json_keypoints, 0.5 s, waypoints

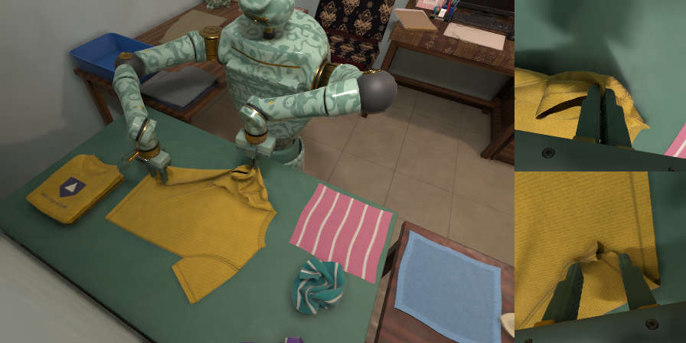R 592 -164 797, 0 0 -100, 0 -100 0, 38. L 435 116 865, 0 0 -100, -13 99 0, 3. Base. Camera 962 391 1541, -57 -29 -77, -48 87 3
{"right": {"points": [592.5, -163.6, 917.2, 592.4, -134.5, 797.1, 592.6, -193.0, 797.2]}, "left": {"points": [434.5, 116.2, 985.4, 433.1, 128.1, 865.5, 436.2, 104.9, 865.4]}, "base": [0.0, 0.0, 0.000]}

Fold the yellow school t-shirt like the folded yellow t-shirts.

{"right": {"points": [584.9, -161.7, 898.1, 584.8, -132.7, 778.1, 584.9, -191.1, 778.1]}, "left": {"points": [434.5, 116.0, 985.6, 433.2, 126.3, 865.6, 435.9, 106.5, 865.5]}, "base": [0.0, -0.1, 0.000]}
